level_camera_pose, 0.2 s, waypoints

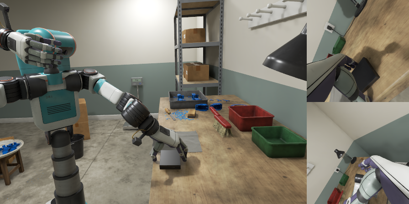R -294 -31 647, 87 20 45, 38 30 -87, 93, tips 15 -10 122, 21 103 119, 4 105 123, -13 105 119, -28 101 98. L 40 376 671, 2 95 31, -100 0 7, 93, tips 15 7 122, 21 -101 120, 4 -103 123, -12 -102 120, -28 -100 100. Camera 391, -1 24 97, 100 5 0
R427492412587520545538530413093t500500500i500500500m500500500r500500500l500500500 L510594418502595531400500507093t500500500i500500500m500500500r500500500l500500500

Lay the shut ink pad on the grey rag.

L510594418502595531400500507078t500491500i500509502m500509500r500509500l500507503
